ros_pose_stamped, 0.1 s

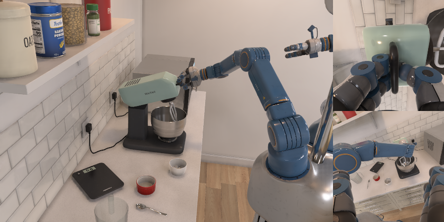R 278 -153 1532, 70 66 -28, 55 -75 -37, 115, tips 0 -72 116, 15 70 117, -15 70 117. L 707 113 1304, 71 62 -35, -25 -25 -94, 0, tips 0 18 114, 15 -1 115, -15 1 114. Camera -431 1077 1835, 71 -55 -43, -60 -80 5
right_pose: {position: {x: 0.2778, y: -0.1534, z: 1.5324}, orientation: {x: -0.786, y: -0.141, z: -0.505, w: 0.327}}
right_gripper: {position: 0.1146}
right_thumb: {thumb_x: 0.0000, thumb_y: -0.0716, thumb_z: 0.1158}
right_index: {index_x: 0.0153, index_y: 0.0704, index_z: 0.1174}
right_middle: {middle_x: -0.0153, middle_y: 0.0704, middle_z: 0.1174}
left_pose: {position: {x: 0.7073, y: 0.1130, z: 1.3036}, orientation: {x: -0.752, y: 0.331, z: -0.242, w: 0.515}}
left_gripper: {position: 0.0000}
left_thumb: {thumb_x: 0.0000, thumb_y: 0.0178, thumb_z: 0.1135}
left_index: {index_x: 0.0152, index_y: -0.0007, index_z: 0.1150}
left_middle: {middle_x: -0.0152, middle_y: 0.0007, middle_z: 0.1143}

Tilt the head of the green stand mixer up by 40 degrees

right_pose: {position: {x: 0.2752, y: -0.1540, z: 1.5328}, orientation: {x: -0.786, y: -0.141, z: -0.506, w: 0.327}}
left_pose: {position: {x: 0.7152, y: 0.1209, z: 1.3341}, orientation: {x: -0.750, y: 0.338, z: -0.253, w: 0.510}}
left_thumb: {thumb_x: 0.0000, thumb_y: 0.0084, thumb_z: 0.1077}
left_index: {index_x: 0.0152, index_y: 0.0064, index_z: 0.1109}
left_middle: {middle_x: -0.0152, middle_y: 0.0046, middle_z: 0.1122}
